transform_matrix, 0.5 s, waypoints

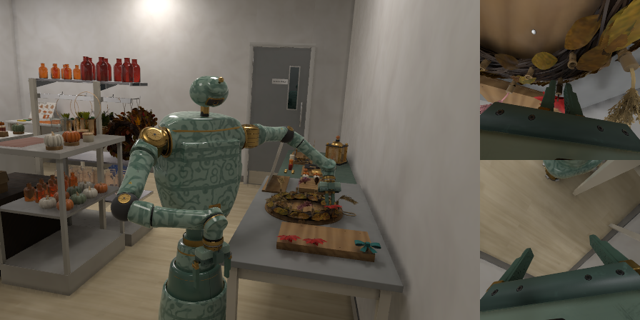R 434 -194 29, 0 0 -100, 0 100 0, 110. L 254 652 76, 40 -29 -87, 59 81 0, 17. Base. Camera 1323 -789 683, -77 60 -22, 61 79 4
right matrix: -1.000 -0.001 0.001 0.434 -0.001 1.000 -0.001 -0.194 -0.001 -0.001 -1.000 0.029; gripper: 0.110
left matrix: -0.700 0.590 0.401 0.254 0.514 0.807 -0.290 0.652 -0.495 0.003 -0.869 0.076; gripper: 0.017
base: 0.000 0.000 0.000

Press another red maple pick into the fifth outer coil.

right matrix: -1.000 -0.001 0.002 0.434 -0.001 1.000 -0.001 -0.194 -0.002 -0.001 -1.000 0.029
left matrix: -0.676 0.626 0.388 0.260 0.545 0.780 -0.307 0.621 -0.495 0.004 -0.869 0.149
